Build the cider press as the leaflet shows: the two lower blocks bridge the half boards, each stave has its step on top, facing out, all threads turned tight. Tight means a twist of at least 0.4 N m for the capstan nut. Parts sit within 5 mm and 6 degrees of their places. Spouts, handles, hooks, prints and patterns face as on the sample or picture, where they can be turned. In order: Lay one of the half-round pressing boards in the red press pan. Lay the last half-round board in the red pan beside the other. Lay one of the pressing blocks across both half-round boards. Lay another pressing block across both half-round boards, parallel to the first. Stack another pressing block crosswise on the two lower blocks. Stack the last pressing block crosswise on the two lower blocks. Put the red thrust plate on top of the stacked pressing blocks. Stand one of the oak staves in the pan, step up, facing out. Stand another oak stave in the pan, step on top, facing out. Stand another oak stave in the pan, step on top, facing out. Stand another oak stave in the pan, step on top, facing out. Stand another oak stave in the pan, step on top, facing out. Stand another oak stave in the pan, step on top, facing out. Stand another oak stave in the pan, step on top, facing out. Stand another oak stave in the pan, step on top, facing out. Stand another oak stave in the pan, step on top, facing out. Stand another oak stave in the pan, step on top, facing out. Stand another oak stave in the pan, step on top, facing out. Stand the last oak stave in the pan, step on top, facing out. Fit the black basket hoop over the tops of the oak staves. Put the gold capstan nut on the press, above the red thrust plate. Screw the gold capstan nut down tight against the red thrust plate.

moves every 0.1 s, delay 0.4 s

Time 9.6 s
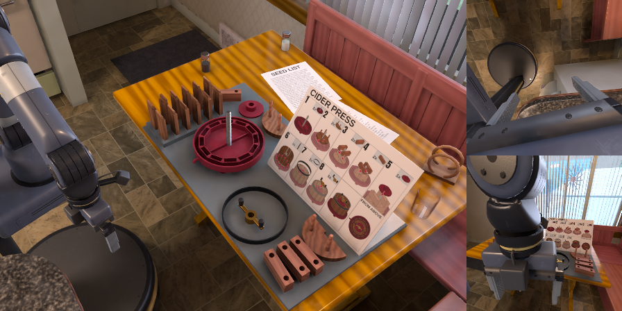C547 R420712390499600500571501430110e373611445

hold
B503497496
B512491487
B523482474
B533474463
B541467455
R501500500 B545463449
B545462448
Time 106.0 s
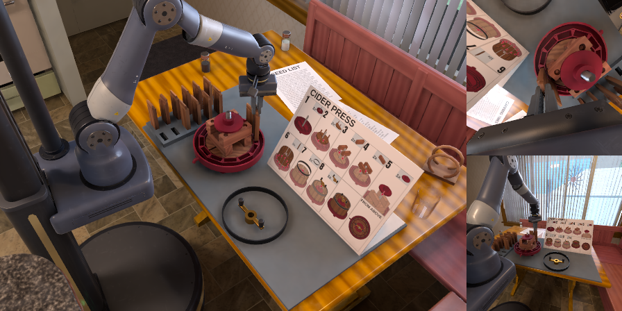C547 R515733515499600500400499493007e454624486

R500505499
R500505499
R499505499
R499505499
R499505500
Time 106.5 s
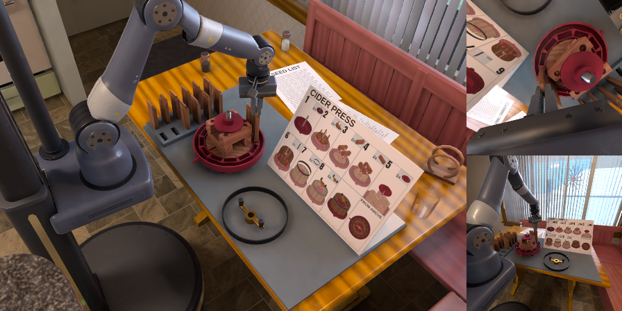C547 R515734514499600500400499493007e454624486

R500505500
R500505499
R499505499
R499505499
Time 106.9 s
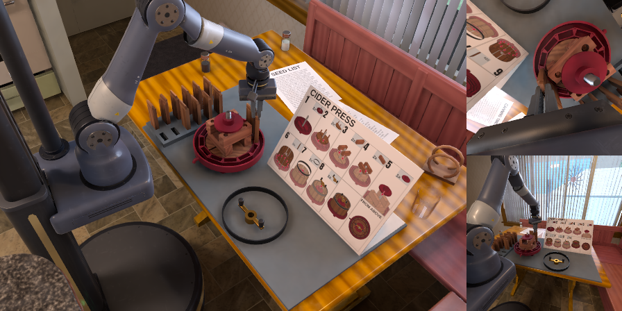C547 R515736514499600500400499493007e456625486

R499503499
hold
hold
R500499499500500500515
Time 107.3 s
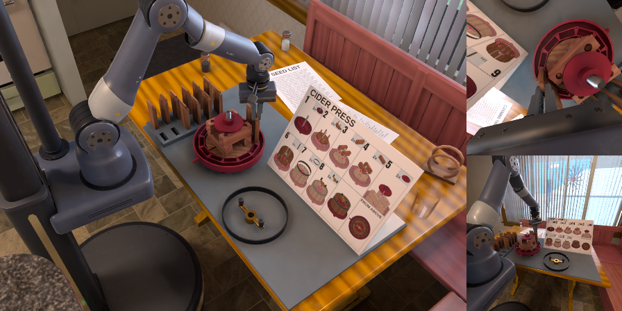C547 R515739514499600500400499493007e457626487

hold
hold
R499500500
hold
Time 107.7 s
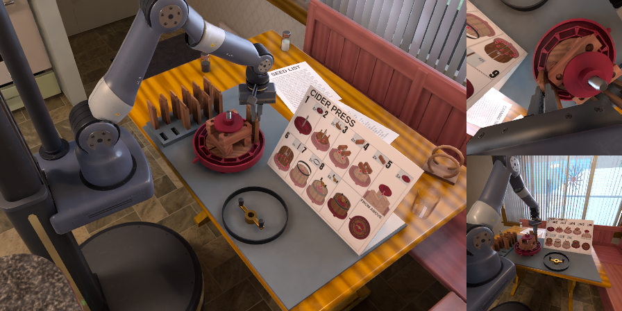C547 R515740514500600500400500493007e457626487

hold
hold
R500493499
R498485499499500500500
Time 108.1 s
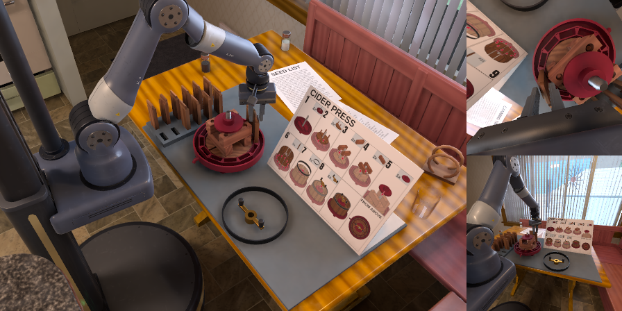C547 R515740514499600500400499493022e457626487

R493479501499499500500
R486477504500496500500
R473479509500493500500
R460483514500490500500
R453490516500488501500
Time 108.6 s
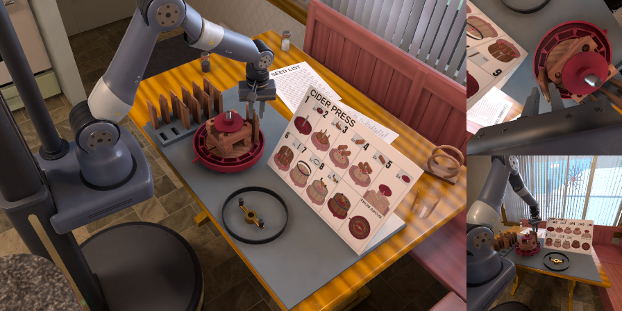C547 R514736514499600499400499493022e456625487

R450495517500487501500
R451500517500488500500
R451502518500488500500
R452504518500488501500
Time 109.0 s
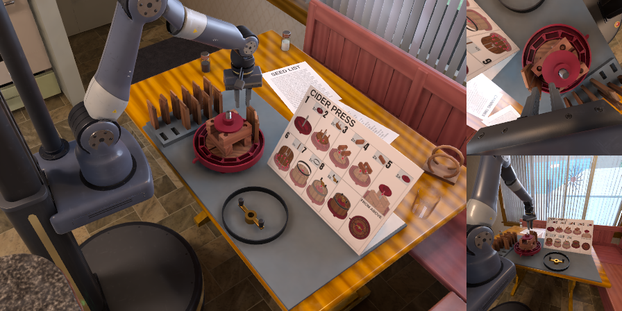C547 R501728519500600499402500481022e446619486

R452506519501488501500
R453509519501488501500
R455512518500489500500
R462515515500491500500
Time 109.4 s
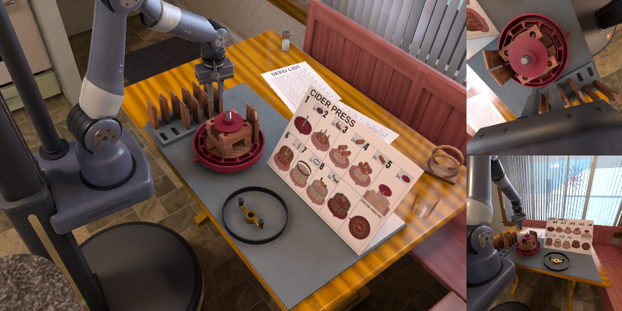C547 R480728527500600499407499463022e434614486

R471517512500493501500
R484516507500496501500
R494512502
R499507499
